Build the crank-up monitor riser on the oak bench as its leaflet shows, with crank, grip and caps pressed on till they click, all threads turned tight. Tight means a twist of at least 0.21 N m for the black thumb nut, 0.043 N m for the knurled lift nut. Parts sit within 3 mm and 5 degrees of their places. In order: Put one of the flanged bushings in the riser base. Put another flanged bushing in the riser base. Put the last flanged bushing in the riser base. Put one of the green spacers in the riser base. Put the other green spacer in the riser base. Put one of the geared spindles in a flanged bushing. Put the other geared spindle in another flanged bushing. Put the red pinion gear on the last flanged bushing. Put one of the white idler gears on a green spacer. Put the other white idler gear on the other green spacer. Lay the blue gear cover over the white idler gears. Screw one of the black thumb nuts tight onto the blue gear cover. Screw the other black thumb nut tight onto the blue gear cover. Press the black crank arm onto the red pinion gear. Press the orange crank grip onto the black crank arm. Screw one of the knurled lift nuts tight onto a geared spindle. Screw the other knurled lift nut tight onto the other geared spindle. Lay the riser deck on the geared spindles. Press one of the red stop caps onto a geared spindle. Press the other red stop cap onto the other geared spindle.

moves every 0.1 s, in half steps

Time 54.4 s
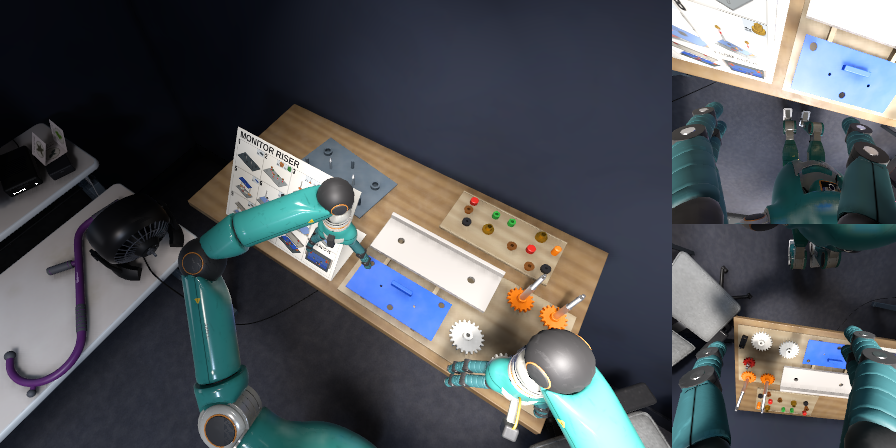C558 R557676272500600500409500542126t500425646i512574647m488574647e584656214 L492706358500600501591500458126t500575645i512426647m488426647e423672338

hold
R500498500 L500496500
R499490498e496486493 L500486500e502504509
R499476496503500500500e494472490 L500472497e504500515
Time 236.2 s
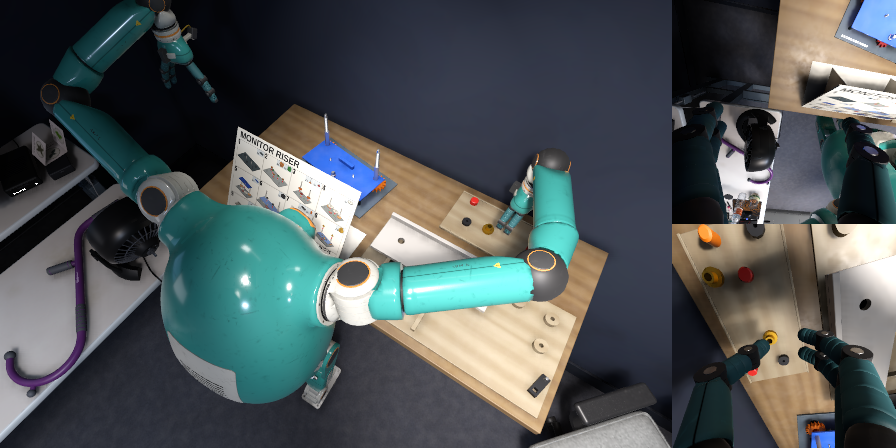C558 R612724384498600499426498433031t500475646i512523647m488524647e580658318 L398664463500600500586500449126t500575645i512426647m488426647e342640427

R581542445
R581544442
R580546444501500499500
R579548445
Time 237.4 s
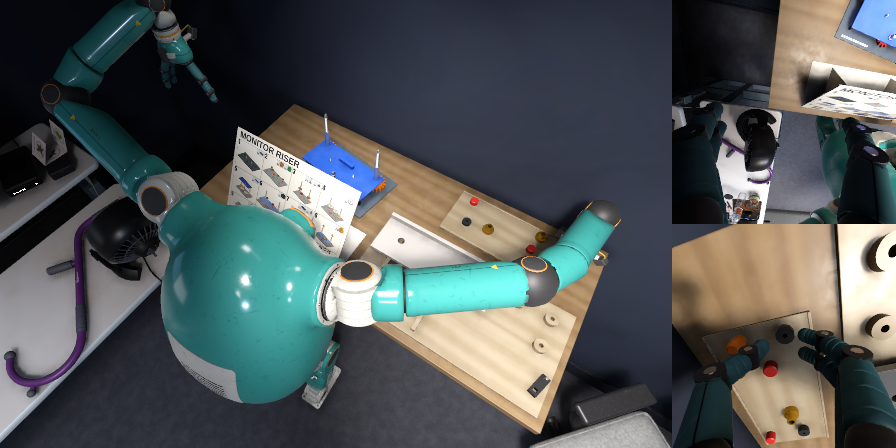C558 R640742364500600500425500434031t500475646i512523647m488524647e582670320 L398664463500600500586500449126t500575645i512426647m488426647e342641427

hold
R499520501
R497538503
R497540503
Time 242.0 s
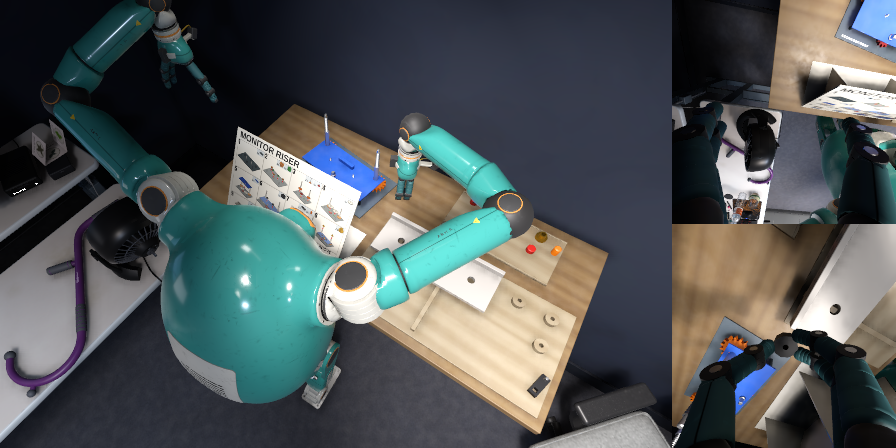C558 R537720417500600500491500400018t500482645i512516646m488518646e574657349 L398664463500600500586500449126t500575645i512426647m488426647e342640427

R407488555501480501500
R407490555500480500500e451494584
R410492558500480500500e446494581
R409496559501480501500e439498580
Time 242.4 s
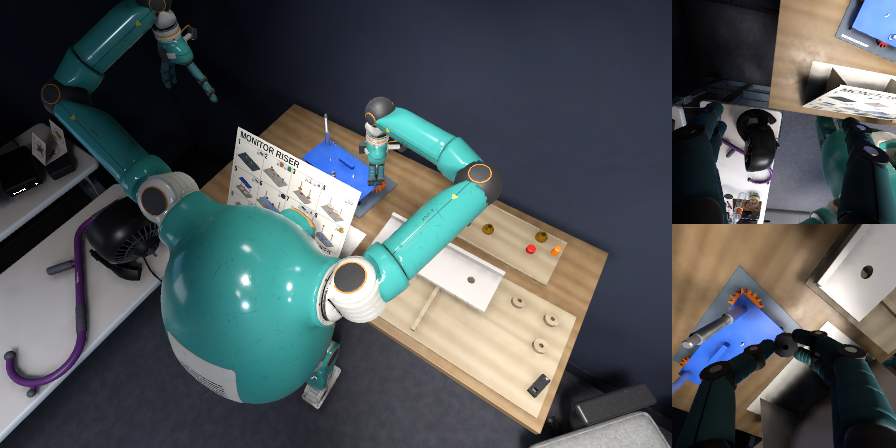C558 R517718429500600499506499400018t500482645i512516646m488518646e564656367 L398664463500600500586500449126t500575645i512426647m488426647e342641427

R410498560501480501500
R413500560501480501500
R416506563500480500500
R417510567501480499500
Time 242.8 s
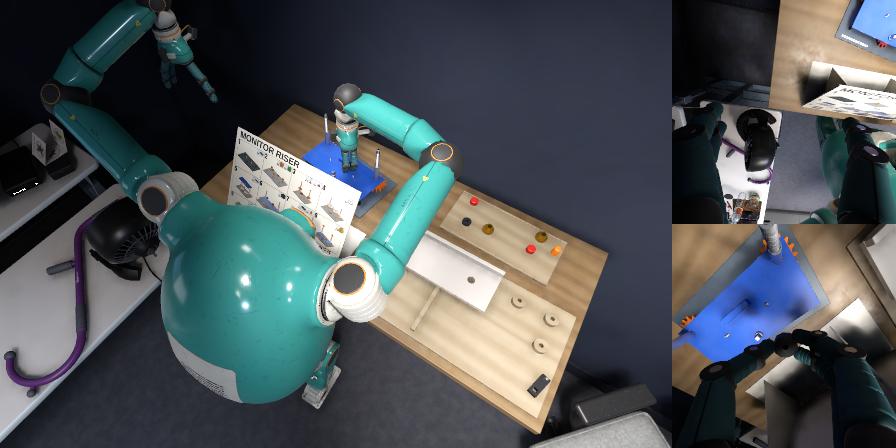C558 R498718443500600499521499402018t500482645i512516646m488518646e548658383 L398664463500600500586500449126t500575645i512426647m488426647e342640427

R422520572503480500500
R430528572503482500500
R444542574503484500500
R460552573503486500500
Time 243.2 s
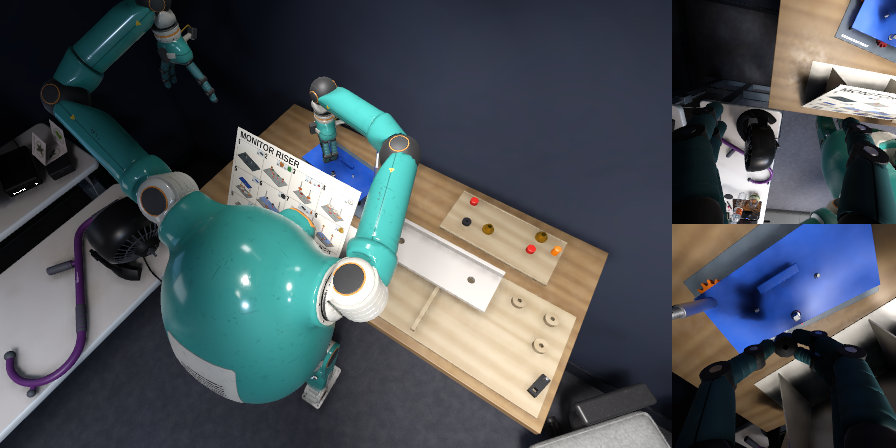C558 R484726458500600499534499406018t500482645i512516646m488518646e528663395 L398664463500600500586500449126t500575645i512426647m488426647e342640427

R481556560501490501500
R499548544
R507534527503498500500
R506518514
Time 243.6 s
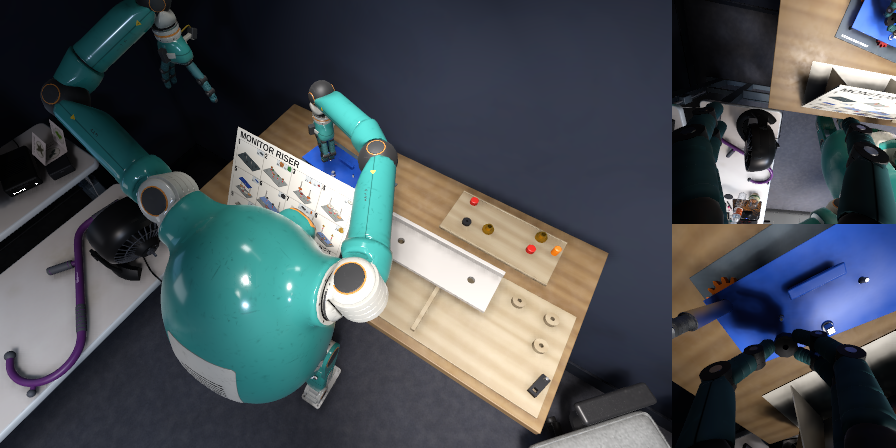C558 R483734466500600500537500407018t500482645i512516646m488518646e517671399 L398664463500600500586500449126t500575645i512426647m488426647e342641427

R503508506
hold
hold
hold
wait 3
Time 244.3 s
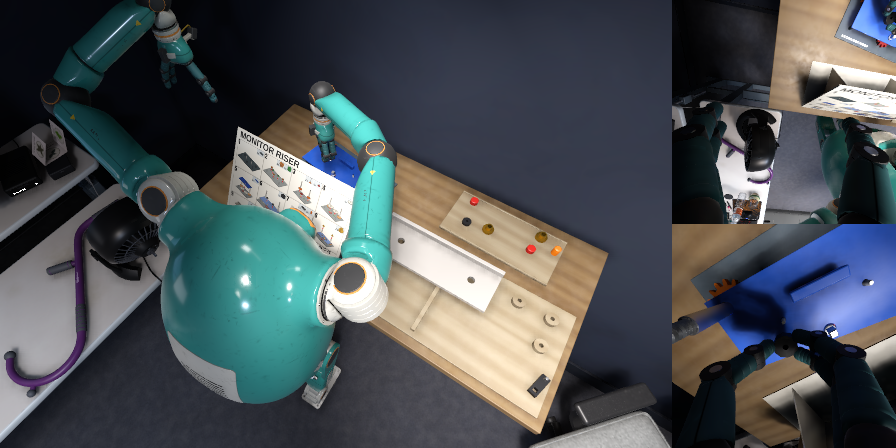C558 R484735467500600500537500407018t500482645i512516646m488518646e516671399 L398664463500600500586500449126t500575645i512426647m488426647e342641427

R514506508497500497500
R527512515494500497500i500491497m500488496
R521516512
R510514507
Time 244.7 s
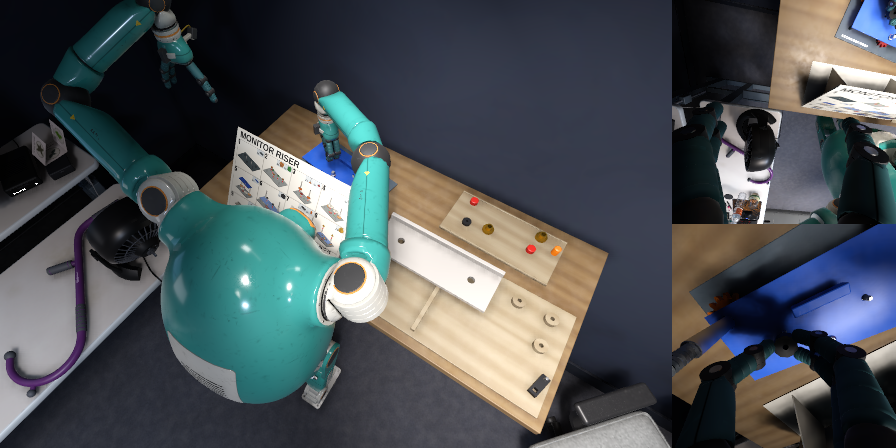C558 R487737469501600497537497407018t500482645i512516646m488518646e513673400 L398664463500600500586500449126t500575645i512426647m488426647e342641427

R504510501
R500508500
R500508500
R500508500
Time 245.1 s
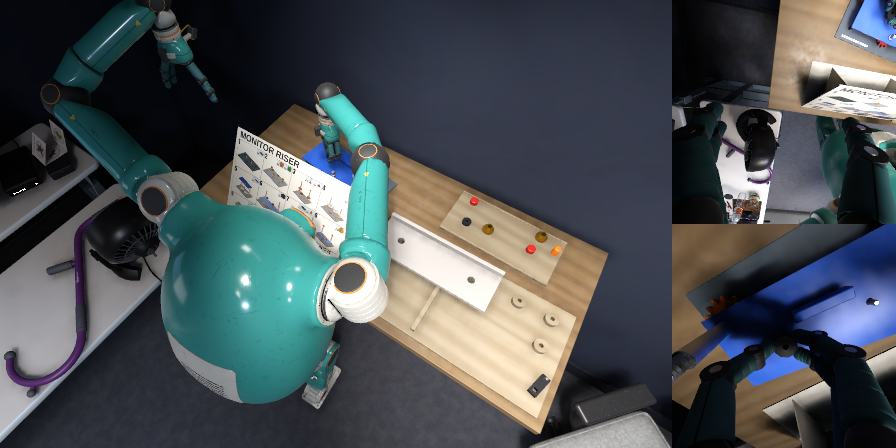C558 R488739469501600498537497407018t500482645i512516646m488518646e512674400 L398664463500600500586500449126t500575645i512426647m488426647e342641427

R500506500
R500504500
R500504500
hold
hold
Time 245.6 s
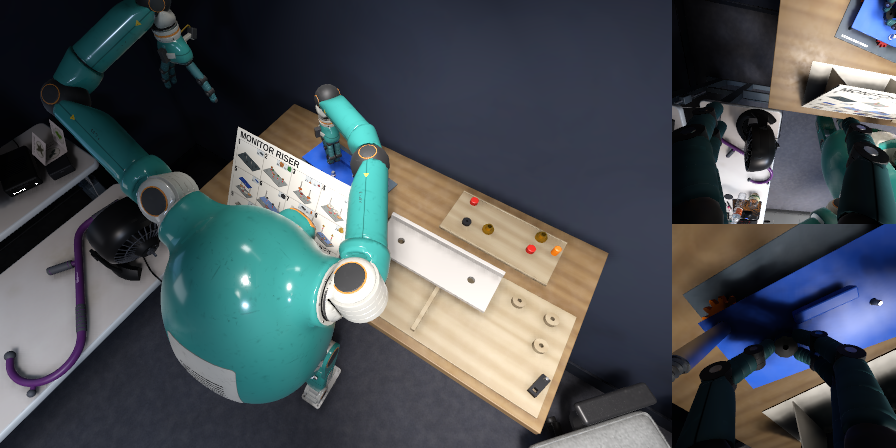C558 R488740469501600498537497407018t500482645i512517646m488518646e512675400 L398664463500600500586500449126t500575645i512426647m488426647e342640427

hold
hold
R501502501
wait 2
R501502501500542500500t500518493i500487496m500484494
R503502500500584500500t500519492i500486495m500483493
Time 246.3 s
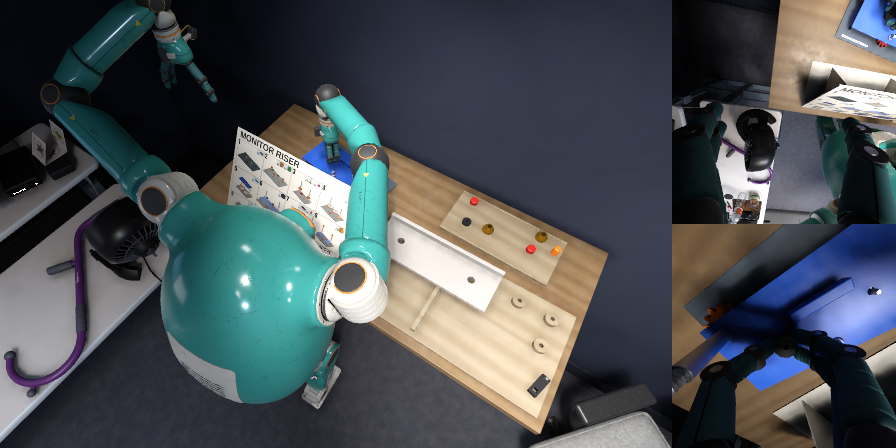C558 R488740469501600498526498404018t500482645i512516646m488518646e512675400 L398664463500600500586500449126t500575645i512426647m488426647e342641427

R504502501500600500500
R504502501500600500500t500518492
R503502500500602500500
R504502499500602500500t500517493i500487496m500484494
